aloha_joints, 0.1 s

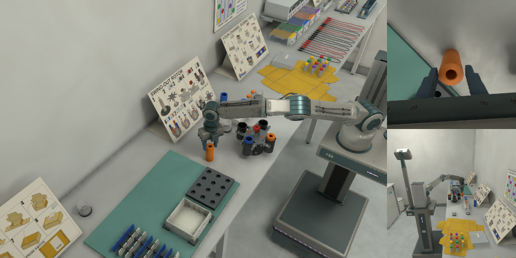R joints 37 67 -42 51 39 73 53, 476 -553 893, 0 -1 -100, -85 53 -1, 46. Torso joints 511. Base. Camera 1440 39 2083, -59 -42 -69, -57 82 -1
[0.644, 1.163, -0.731, 0.887, 0.686, 1.277, 0.919, 0.42, 0.511, 0.000, 0.000, 0.000]

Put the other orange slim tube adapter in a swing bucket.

[0.645, 1.164, -0.731, 0.884, 0.686, 1.278, 0.920, 0.30, 0.511, 0.000, 0.000, 0.000]
